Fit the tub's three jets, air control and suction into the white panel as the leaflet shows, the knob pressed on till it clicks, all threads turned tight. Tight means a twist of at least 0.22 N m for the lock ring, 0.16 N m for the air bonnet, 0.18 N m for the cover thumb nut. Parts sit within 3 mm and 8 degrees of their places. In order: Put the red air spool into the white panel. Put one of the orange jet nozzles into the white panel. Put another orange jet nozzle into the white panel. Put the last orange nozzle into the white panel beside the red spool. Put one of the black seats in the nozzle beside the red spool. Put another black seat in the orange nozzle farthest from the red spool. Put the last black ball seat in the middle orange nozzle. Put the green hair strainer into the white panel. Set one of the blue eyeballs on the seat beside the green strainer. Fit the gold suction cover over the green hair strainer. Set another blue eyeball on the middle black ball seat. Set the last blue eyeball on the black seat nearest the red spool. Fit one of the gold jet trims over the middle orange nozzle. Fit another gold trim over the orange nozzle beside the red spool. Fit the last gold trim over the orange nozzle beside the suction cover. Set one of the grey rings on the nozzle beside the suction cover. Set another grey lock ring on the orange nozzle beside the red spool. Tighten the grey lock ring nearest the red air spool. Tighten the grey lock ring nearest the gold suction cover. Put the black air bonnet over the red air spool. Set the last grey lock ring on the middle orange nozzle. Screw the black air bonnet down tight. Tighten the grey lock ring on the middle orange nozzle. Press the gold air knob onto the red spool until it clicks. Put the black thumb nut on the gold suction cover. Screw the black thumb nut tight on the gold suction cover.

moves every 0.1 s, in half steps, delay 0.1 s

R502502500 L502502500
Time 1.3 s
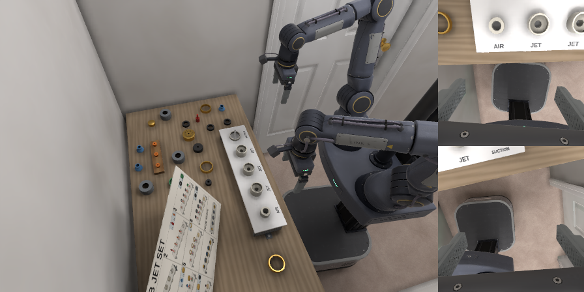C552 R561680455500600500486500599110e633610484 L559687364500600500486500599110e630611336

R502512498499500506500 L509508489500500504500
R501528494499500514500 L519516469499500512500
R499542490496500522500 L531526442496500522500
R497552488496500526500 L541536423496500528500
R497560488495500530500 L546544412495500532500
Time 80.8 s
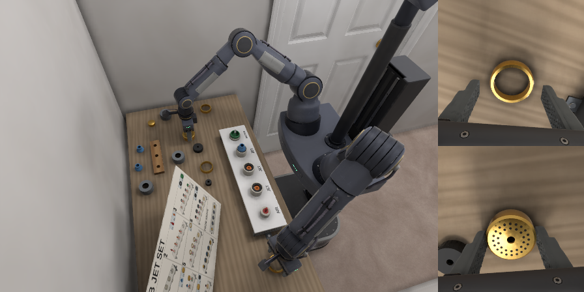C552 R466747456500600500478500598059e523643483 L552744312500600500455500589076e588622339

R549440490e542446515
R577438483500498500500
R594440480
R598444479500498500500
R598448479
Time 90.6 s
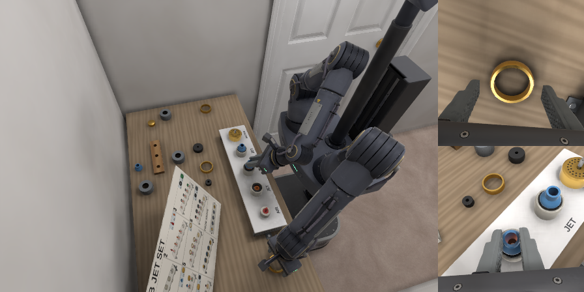C552 R531719399440572535550500586020e598623424 L552744312500600501455500589076e587622339

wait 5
R502504502
R502508502
R502508502
R502506502
R502508502
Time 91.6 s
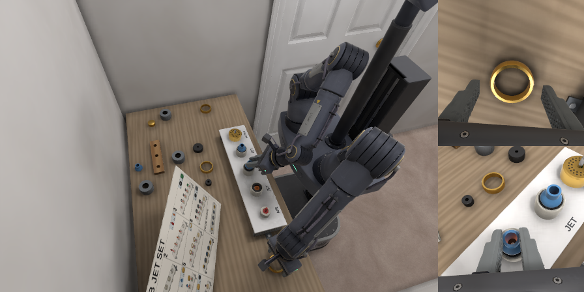C552 R531720398440572535550500586020e598623424 L552744312500600501455500589076e587622339

R502510502
R502510502
R502508502500500500510
R502506502
hold
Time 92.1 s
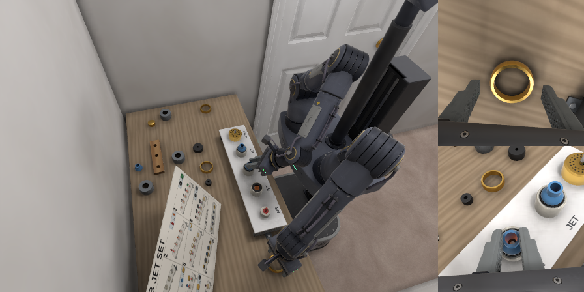C552 R531722398440572535550500586020e598624423 L552744312500600501455500589076e587622339

R502502502
hold
hold
R500482502500500500507
R491466504500498500500
R460468506500492500500
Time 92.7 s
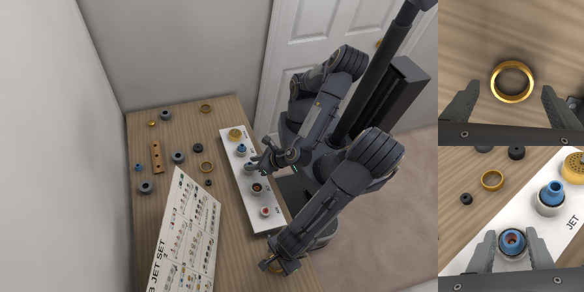C552 R531721398440572535550500586037e598624423 L552744312500600501455500589076e587622339

R427490509500488500500
R400506512500484500500
R389516512500482500500
R387520514500480500500
R387522514498480500500
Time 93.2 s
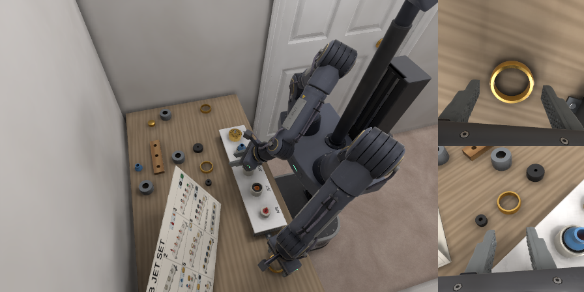C552 R512719400438573529541499591037e588622425 L552744312500600501455500589076e587622339

R391520512498480500500
R389520512498482502500e423518505
R387522512500482502500
R387522514500480500500
R389522512500480500500
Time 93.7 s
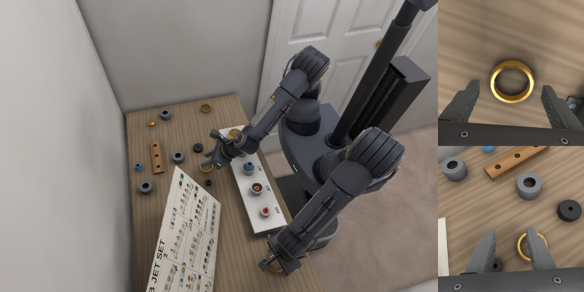C552 R483724403434573518526500597037e569627424 L552744312500600501455500589076e588622339

R389520512498480502500
R390522510498480502500
R389520512498480500500
R389522512500482500500
R391520512500482502500
